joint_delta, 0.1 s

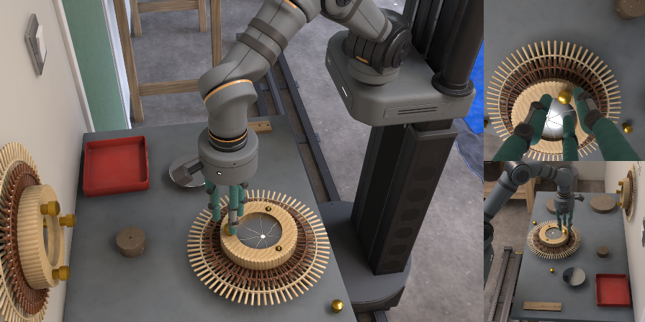R joints -67 32 40 86 -18 64 133, 466 386 133, 0 0 -100, 90 -43 0, 37. Torso joints 779. Camera 544 1011 886, -12 -71 -69, -99 16 0

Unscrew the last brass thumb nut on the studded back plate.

R497504499506504489500500
